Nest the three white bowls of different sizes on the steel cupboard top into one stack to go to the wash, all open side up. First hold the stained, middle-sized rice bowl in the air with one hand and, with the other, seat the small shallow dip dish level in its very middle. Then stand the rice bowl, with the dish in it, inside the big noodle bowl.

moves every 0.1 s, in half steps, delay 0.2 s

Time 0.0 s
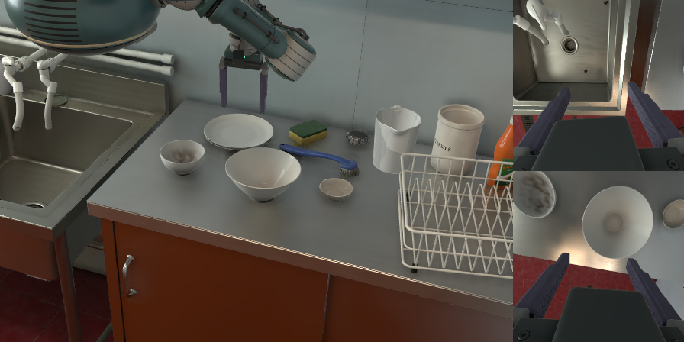C533 R498694619500600500597500477080e521638569 L374680688500600500597500477080e346619640

hold
R504500498 L504500498501502499500
R511500499501502501494 L515500495503502497493
R525498499504506501500 L533502490507506493500
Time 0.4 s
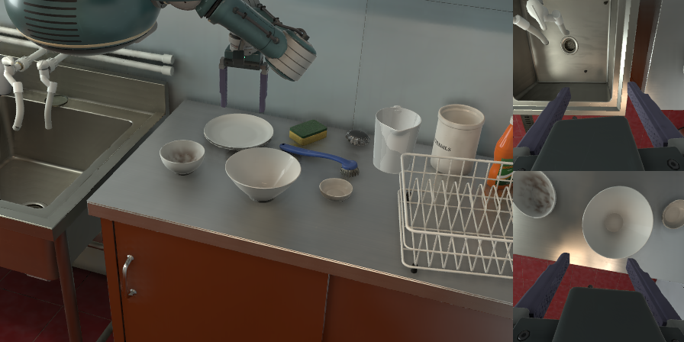C533 R498694619500600500597500477080e521638569 L374680688500600500597500477080e346619640

R540498498506510502487 L553504486509510487492
R556498494507514504500 L572506479514516481500
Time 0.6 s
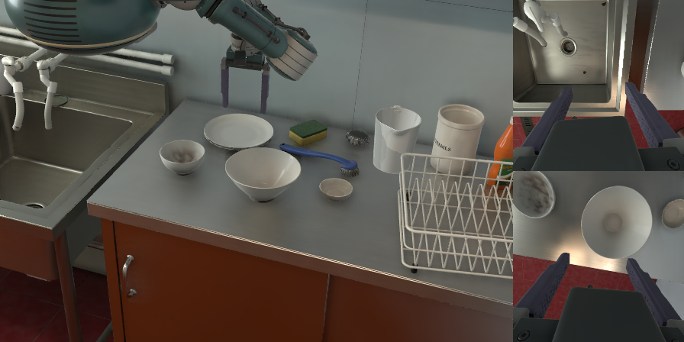C533 R499694619499600501597501476080e521637568 L376680688501600501597499476073e345619640

R573496493509516505480 L588506474517518478492
R586494494510520504500 L595506469518520476500
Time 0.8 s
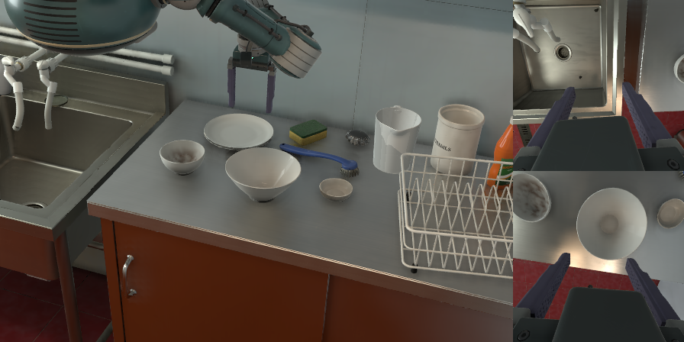C533 R503693619499600503596502473074e523635566 L381680686506600505596495472066e344620639

R593492495512520505491 L597504469517520475493
R593494495513522503500 L596504470517520475500
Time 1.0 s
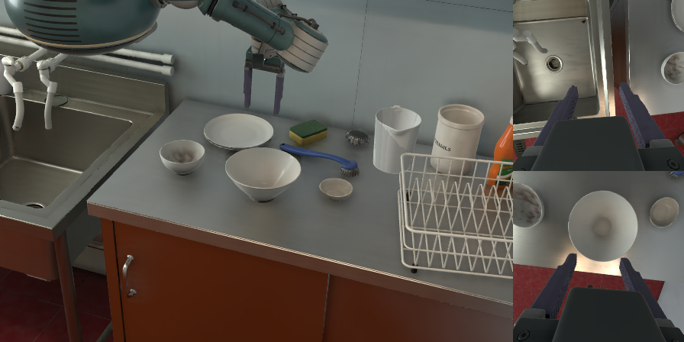C533 R511693618497600506594505467058e525630562 L390681683514598511593490465058e343622637

R597492493514522505492e505464467 L600504469518520473493
R597494493514522505500 L599502470518520473500
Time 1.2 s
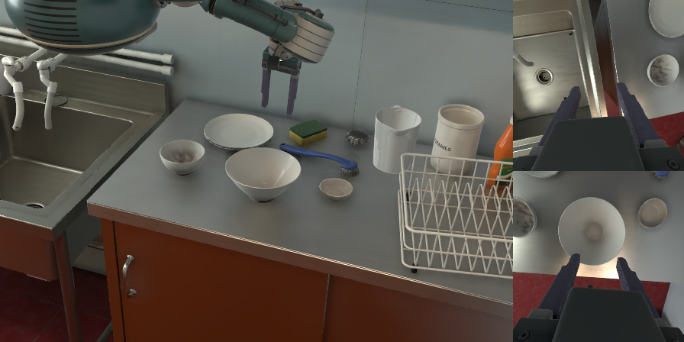C533 R520692617496599510592508461051e527624558 L400681680523596515590485458051e343624636

R597494493512522505492 L597502469518520473492
R597494493512522505500 L597502469518520476500
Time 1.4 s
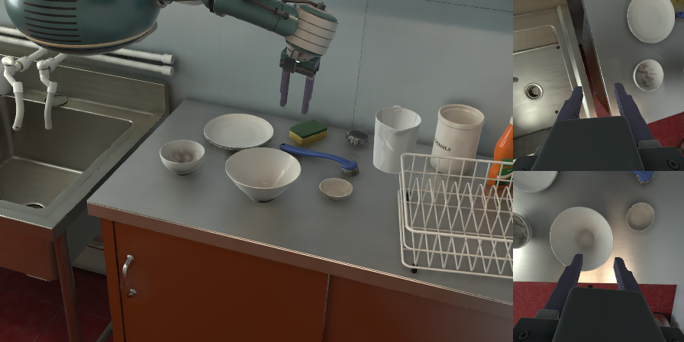C533 R530691617495599515588512454043e528619555 L409681677533593519585480451044e343626635

R595494493512522505492 L596502467518520476493
R593496492513522503500 L596502467518520476500
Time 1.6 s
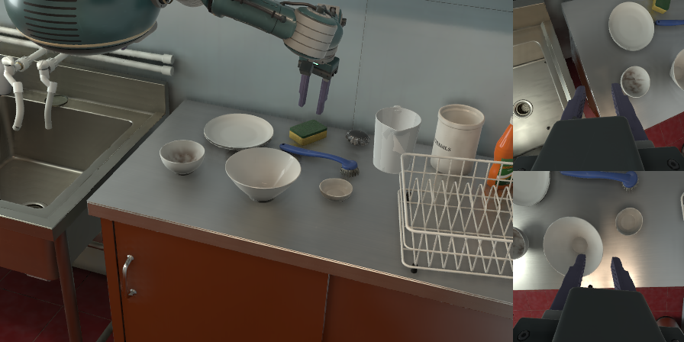C533 R539691616494598520584515448035e528619552 L419682674542588522580476444036e345629634

R590494495511522502496 L596502467520520475495e527530494
R580496494510518504500 L589502469518520476500e529528494
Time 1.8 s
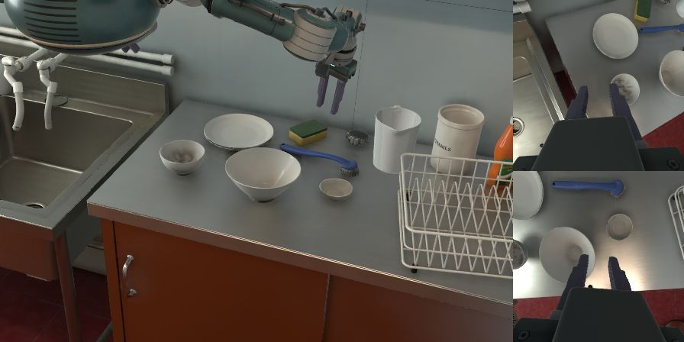C533 R549690615494597524580520443027e527620552 L429682671550583525574474437029e347633634

R568496496509514502500 L579500474516518479500
R548498497506512502500 L561500479512514484500
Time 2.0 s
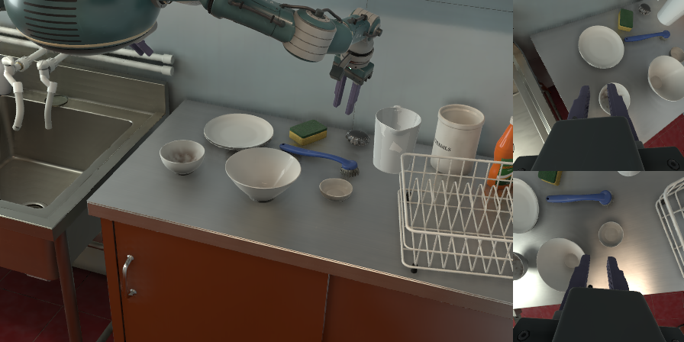C533 R557690615494596529575523438023e527621554 L438682668559577526567473431024e350636633

R531498498503508500500 L542500486508508488500
R517500499 L521500492
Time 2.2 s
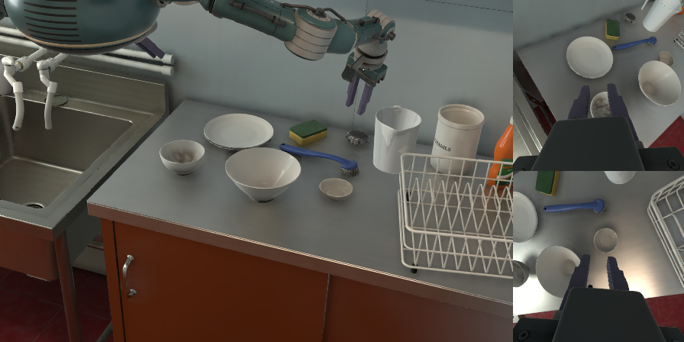C533 R564689614494595532572526436023e528621556 L446682665565571526561472426024e353639633

R508500500500502500500 L508500497501502499497
R503500500500502500500 L501500499500500500497
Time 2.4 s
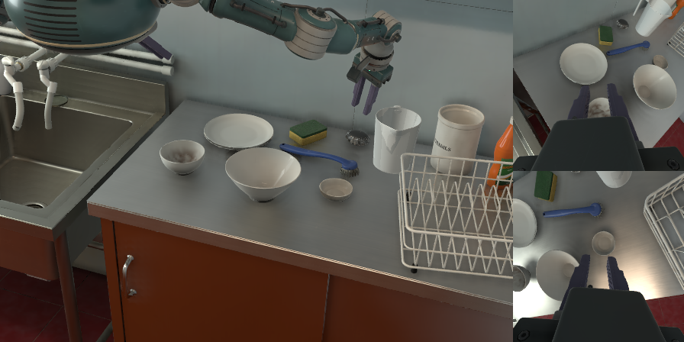C533 R566689614495594533571527434023e528622558 L449682664568568526558472423024e355640632

R500500500
hold
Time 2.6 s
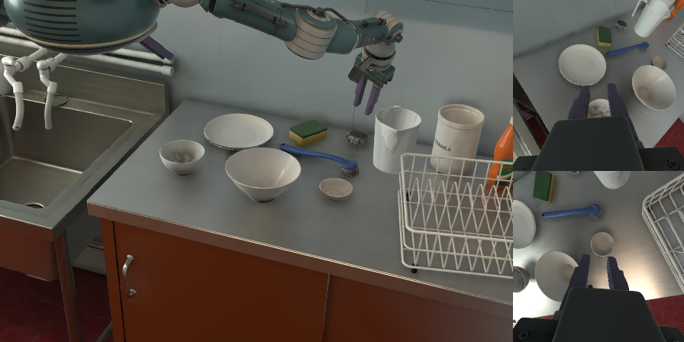C533 R567689614495594533570527434023e528622559 L450682664568568526557472423024e356641632

hold
hold
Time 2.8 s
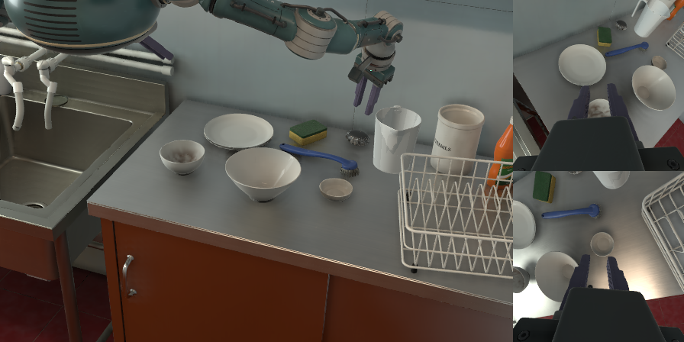C533 R567689614495594533570527434023e528622559 L450682664568568526558472423021e356641632

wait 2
R500506500e501504499 L500506500e499506501
R500516500e501514499 L500516500e499516501
R500528500e500528500 L500528500e499528501
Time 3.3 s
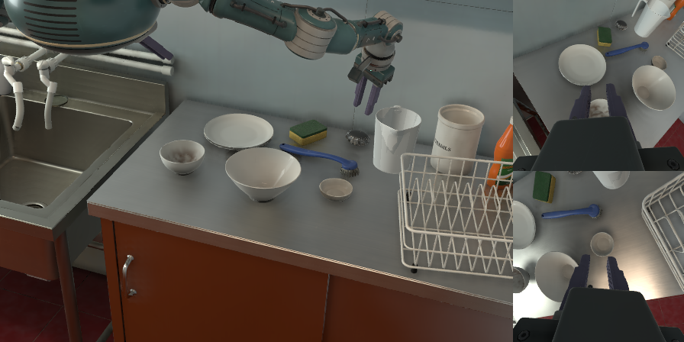C533 R567689614495594533570527434023e528622559 L450682664568568526558472423021e356641632

R500538500e500538500 L500538500e500538500
R500550500e499548501 L500550500e499546499
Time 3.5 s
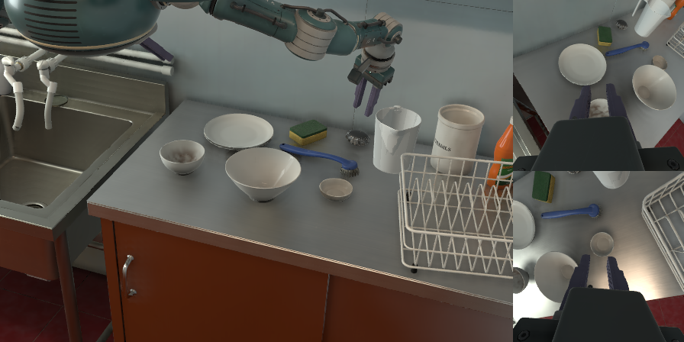C533 R567691614495594533570527434023e528623559 L450684664568568526558472423021e356642632

R500558500e499554504 L500560500e500550497
R500554500e499552504 L500554500e500550497
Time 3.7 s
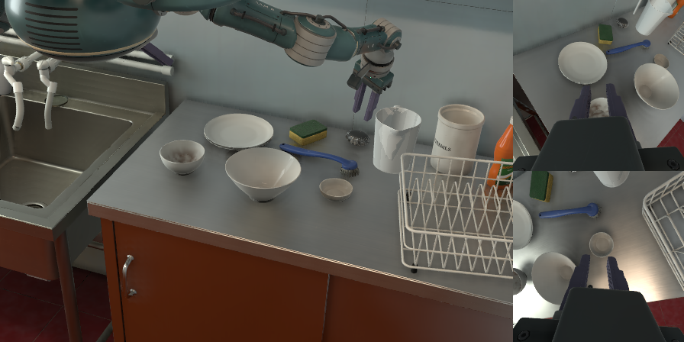C533 R567694614495594533570527434023e528626559 L450687664568568526558472423021e356646632

R500548500e499546501 L500546500e499546499
R500544500e500544500 L500542500e500544500
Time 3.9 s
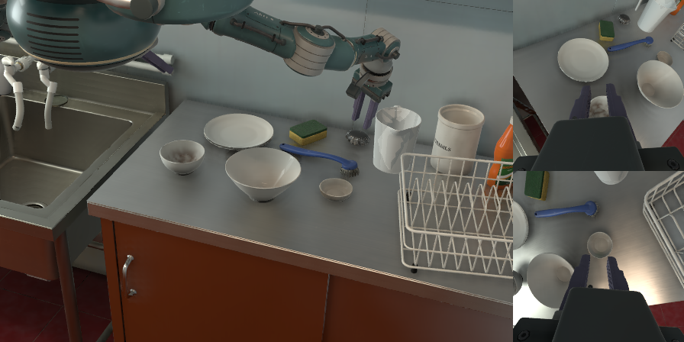C533 R567700614495594533570527434023e528632559 L450693664568568526558472423021e356651632

R500544500e500544500 L500546500e500544500
R500542500e500544500 L500544500e500544500
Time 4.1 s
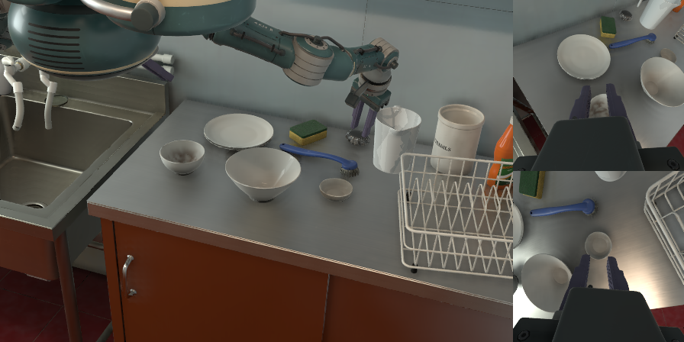C533 R567705614495594533570527434023e528637559 L450698664568568526558472423021e356655631

R500542500e500542500 L500542500e500544500
R500544500e500544500 L500542500e500544500
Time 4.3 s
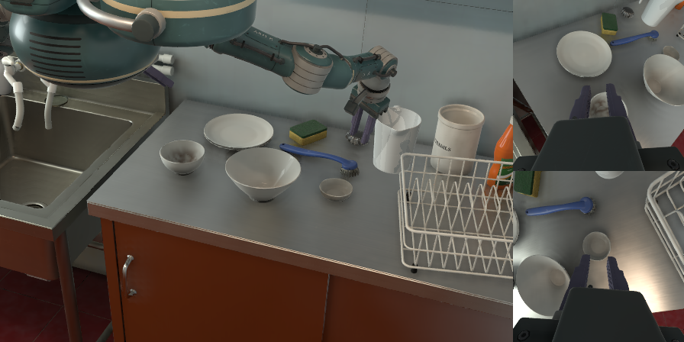C533 R567709614495594533570527434023e528641559 L450702664568568526558472423021e356660631

R500542500e500542500 L500542500e500544500
R500544500e500544500 L500544500e500544500
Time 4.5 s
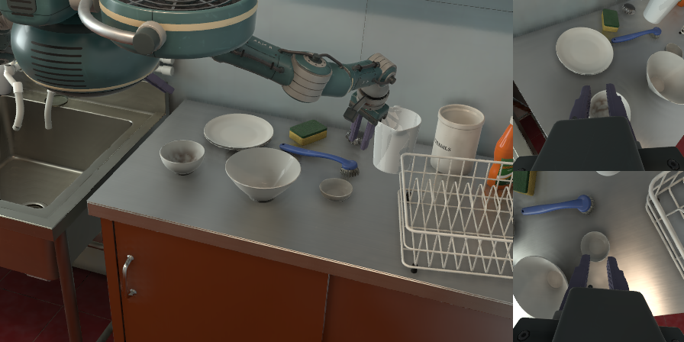C533 R567714614495594533570527434023e528645559 L450707664568568526558472423021e356664631

R500542500e500542500 L500542500e499544501
R500544500e500544500 L500544500e499544501
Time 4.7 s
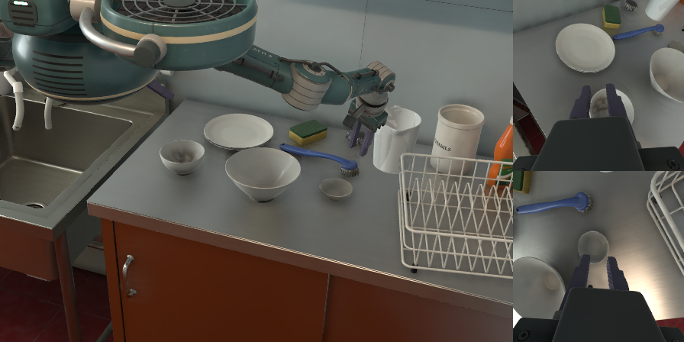C533 R567718614495594533570527434023e528650559 L450711664568568526558472423021e356668631

R500544500e500544500 L500544500e499546501
R500546500e500546500 L500546500e500546500
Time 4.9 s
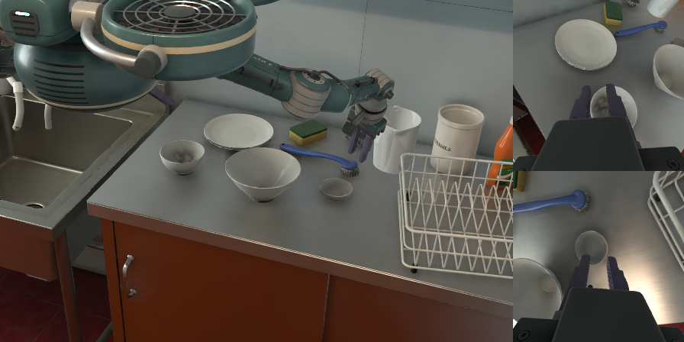C533 R567722614495594533570527434023e528654559 L450715664568568526558472423021e356673631

R500546500e500546500 L500546500e500546500
R500548500e499548501 L500548500e500546500
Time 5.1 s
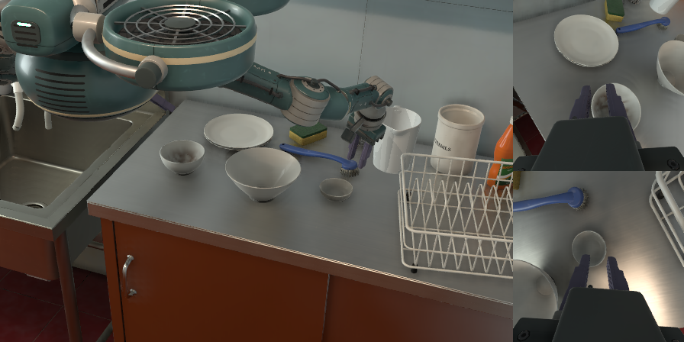C533 R567727614495594533570527434023e528658559 L450720664568568526558472423021e356677631

R500544500e500546500 L500544500e500546500
R500542500e500544500 L500542500e500544500
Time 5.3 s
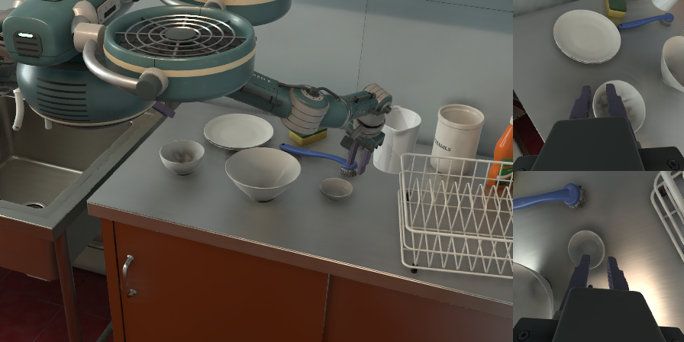C533 R567731614495594533570527434023e528663559 L450724664568568526558472423021e356682631

R500536500e501538499 L500536500e499542501
R500530500e503534497 L500530500e497538503
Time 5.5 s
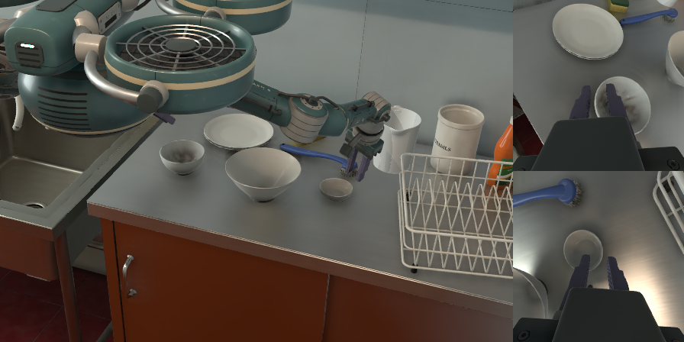C533 R567736614495594533570527434023e528668559 L450729664568568526558472423021e356686631

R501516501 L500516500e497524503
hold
